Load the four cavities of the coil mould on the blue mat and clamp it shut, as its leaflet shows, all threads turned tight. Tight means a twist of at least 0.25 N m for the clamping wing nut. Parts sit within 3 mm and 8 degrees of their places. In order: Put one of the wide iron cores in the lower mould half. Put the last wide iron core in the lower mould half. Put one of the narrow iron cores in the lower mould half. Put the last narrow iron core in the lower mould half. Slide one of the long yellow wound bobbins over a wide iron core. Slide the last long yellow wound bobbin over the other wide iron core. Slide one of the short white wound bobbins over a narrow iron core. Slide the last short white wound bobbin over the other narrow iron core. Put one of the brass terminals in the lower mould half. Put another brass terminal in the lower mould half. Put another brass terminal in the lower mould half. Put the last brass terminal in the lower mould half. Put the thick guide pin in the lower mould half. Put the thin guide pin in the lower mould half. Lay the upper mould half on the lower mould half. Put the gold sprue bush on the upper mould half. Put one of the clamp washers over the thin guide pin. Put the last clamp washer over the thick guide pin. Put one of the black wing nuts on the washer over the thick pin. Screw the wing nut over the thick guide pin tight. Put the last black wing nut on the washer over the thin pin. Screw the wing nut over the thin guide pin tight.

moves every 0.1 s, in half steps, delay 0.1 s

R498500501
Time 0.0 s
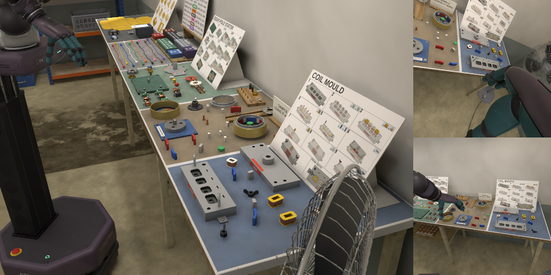C527 R391585555500600500598500479096t515488623i521606624m504606625r487607622l472604602e329481619

B502498502
B507493507
B514486515
B521479522
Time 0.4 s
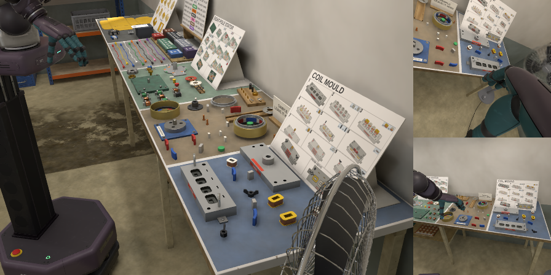C527 R394585554500600500598500481096t515488623i521606624m504606625r487607622l472604602e332481617

B528472530
B534466536
B540461542
B545457546
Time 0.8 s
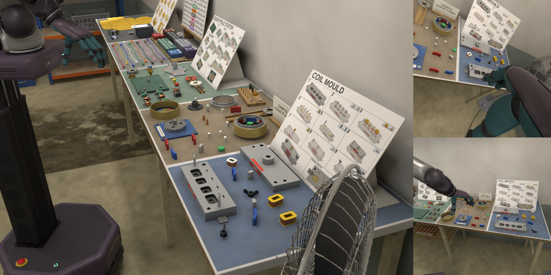C527 R409585548500600500599500489096t515488623i521606624m504606625r487607622l472604602e340481608

B549454550
B551451553
B552450555
B553450555
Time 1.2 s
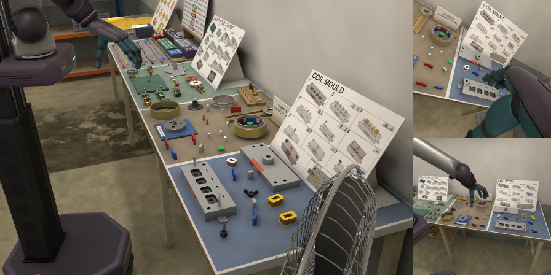C527 R437585541500600500600500503096t515488623i521606624m504606625r487607622l472604602e359481591

B553451554
B551452553
B548454550
B544457546
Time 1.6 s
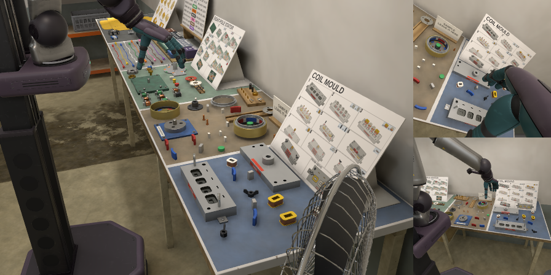C527 R467586538500600500598500518096t515488623i521606624m504606625r487607622l472604602e383481575

B540462541
B534467536
B528473529
B521479522
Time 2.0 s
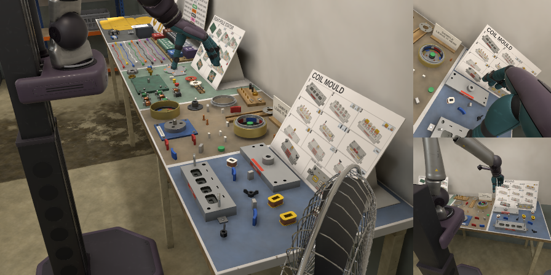C527 R492586539500600500595500530096t515488623i521606624m504606625r487607622l472604602e406481565

B514486515
hold
hold
hold
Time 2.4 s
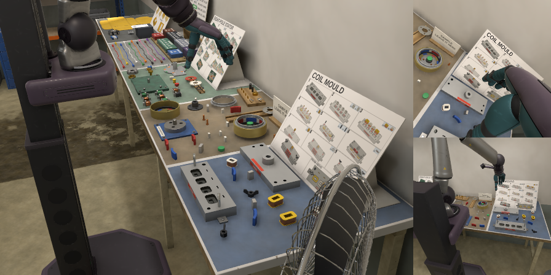C527 R497586540500600500594500533096t515488623i521606624m504606625r487607622l472604602e410481563

R498498501
hold
hold
hold
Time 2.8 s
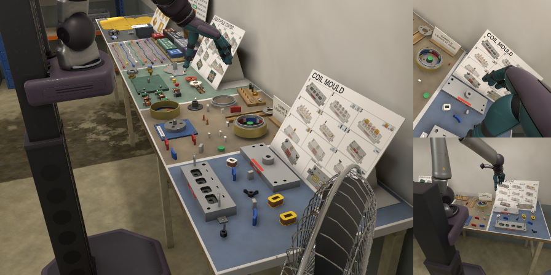C527 R497585540500600500594500533096t515488623i521606624m504606625r487607622l472604602e411481563

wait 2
Ri498500500m500487500r500495501
Ri496500500m500461491r500472499l501485506
Ri495500500m501444468r501440477l505454502
Rm502454454r502442452l507437477
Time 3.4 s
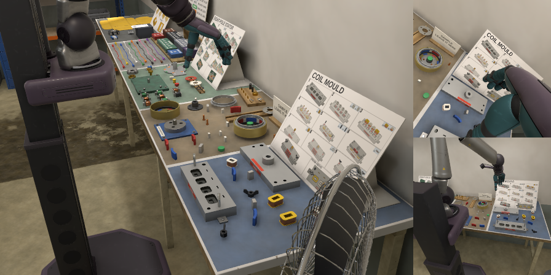C527 R497585540500600500594500533094t515488623i519606624m504589624r487597623l472601604e411481563

Ri498500500m502478460r505467448l506454454
Rr502493468l504483460
Rr500500489l500499479
Rr500500497l501500496
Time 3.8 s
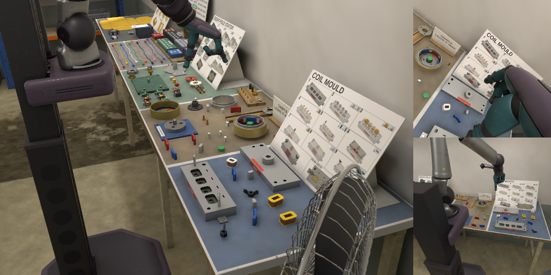C527 R497585540500600500595500533072t515488623i516605624m506544575r490540568l478539565e411481563

R498502501l501500496
R498510501l501500498e500512500
R498526501e500526500
R497544499l500500499e502542499
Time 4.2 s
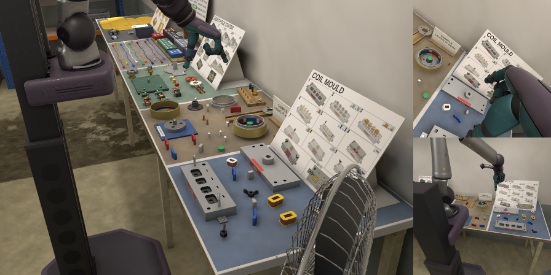C527 R497586540500600500595500533072t515488623i515606624m506544574r490540566l479539560e411483563

R499560498e507552495
R499564498e507556495
R500564500e505556496
R498556501e500556500
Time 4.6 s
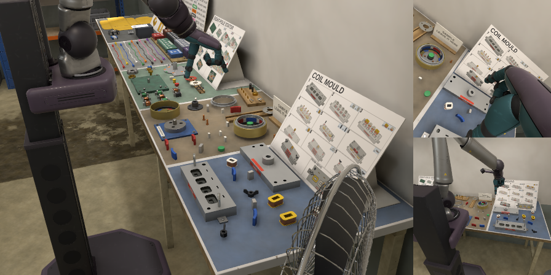C527 R497594540500600500595500533072t515488623i515606624m506544574r490540566l479539560e412489562

R498554501e498556501
R498552501e498556501
R497554499e498556501
R497554499e498556501
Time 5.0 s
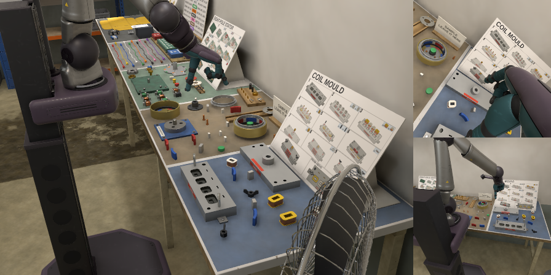C527 R497605540500600500595500533072t515488623i515606624m506544574r490540566l479539559e412500562

R497554499e499556503
R498546501e495556504
R500534500e493546505
hold
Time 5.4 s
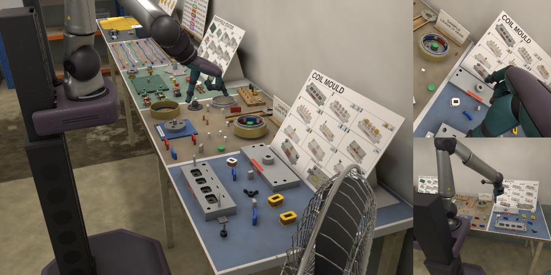C527 R496614540500600500595500533072t515488623i515606624m506544574r490540566l479539559e411509563

hold
hold
hold
R498504511t500509502i500491502
R497510527500502500500t500512501i500489501
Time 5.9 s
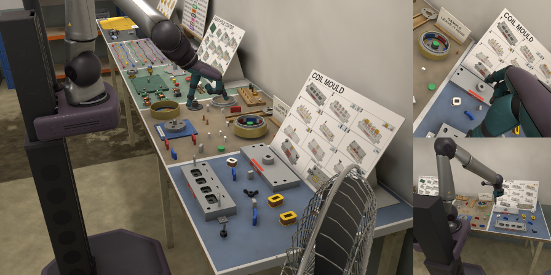C527 R497615540500600500594500533072t515488623i515605624m506544574r490540566l479539559e411511563

R496520554500504500500t500512501i500487501
R495530582500506500500t500511500i500489500
R494540612500508500500t500511500i500488500
R493546634500512500500t500511500i500488500
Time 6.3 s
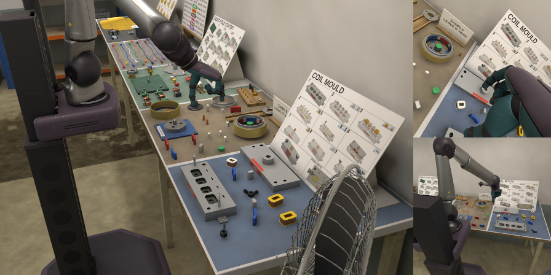C527 R496618547500600500595500531050t515502625i516590625m506544574r490540566l479539559e410511564

R492552647500512500500t500511500i500488500
R491552649500512500500t500510500i500488500
R489554650500512500500t500509500i500488500
R491552649499512498500t500509500i500493500
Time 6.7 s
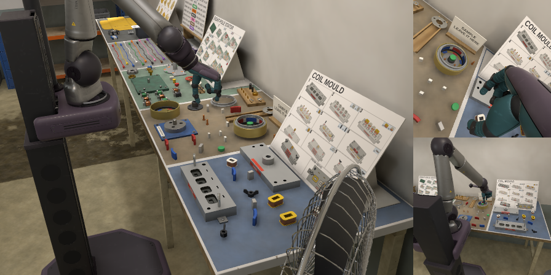C527 R496626569499600500597501525029t515515625i516575626m506544574r490540566l479539559e410510567

R491550645499512498500t500510500i500495500
R491548639499512498500t500503499i500495499
R493548638500510500500t500501500i500498500
R492550642500510500500t500505499i500494499
